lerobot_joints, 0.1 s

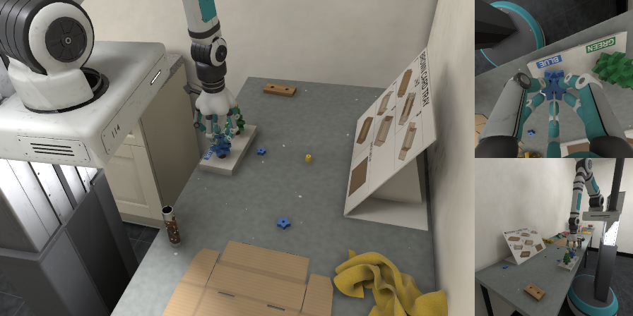R joints -65 46 127 -1 7 56, 217 339 901, 0 0 -100, 99 17 0, 36, tips 0 -26 146, 25 -8 146, 16 21 146, -15 21 146, -25 -7 146. Torso joints 867. Base. Camera 507 -533 1568, -21 74 -64, 97 21 -7
{"j1.pos": -65.1, "j2.pos": 46.4, "j3.pos": 126.6, "j4.pos": -0.6, "j5.pos": 6.9, "j6.pos": 56.0, "grip.pos": 23, "thumb_x.pos": 0.0, "thumb_y.pos": -25.8, "thumb_z.pos": 146.4, "index_x.pos": 25.1, "index_y.pos": -7.9, "index_z.pos": 146.3, "middle_x.pos": 15.8, "middle_y.pos": 21.0, "middle_z.pos": 146.4, "ring_x.pos": -15.1, "ring_y.pos": 21.0, "ring_z.pos": 146.2, "little_x.pos": -24.8, "little_y.pos": -7.4, "little_z.pos": 146.4, "t1.pos": 867.5, "forward.pos": 0.0, "left.pos": 0.0, "turn_left.pos": 0.0}

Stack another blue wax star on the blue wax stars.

{"j1.pos": -65.0, "j2.pos": 40.6, "j3.pos": 129.0, "j4.pos": -0.3, "j5.pos": 10.3, "j6.pos": 55.7, "grip.pos": 23, "thumb_x.pos": 0.0, "thumb_y.pos": -25.9, "thumb_z.pos": 146.4, "index_x.pos": 25.1, "index_y.pos": -7.8, "index_z.pos": 146.4, "middle_x.pos": 16.1, "middle_y.pos": 21.1, "middle_z.pos": 146.4, "ring_x.pos": -15.5, "ring_y.pos": 21.4, "ring_z.pos": 146.2, "little_x.pos": -24.8, "little_y.pos": -7.5, "little_z.pos": 146.5, "t1.pos": 867.6, "forward.pos": 0.0, "left.pos": 0.2, "turn_left.pos": 0.0}
